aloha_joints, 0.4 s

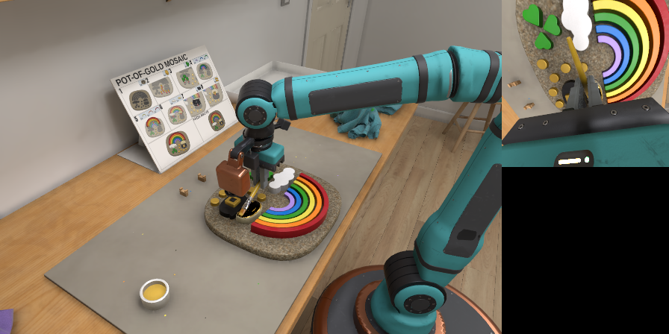R joints -42 -13 117 -7 80 -62, 405 277 99, 3 -13 -99, -96 -27 0, 10. Camera -124 783 645, 61 -55 -57, -65 -76 2
[-0.736, -0.228, 2.041, -0.118, 1.388, -1.083, 0.09]

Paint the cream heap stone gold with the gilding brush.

[-0.733, -0.220, 2.037, -0.124, 1.386, -1.083, 0.06]
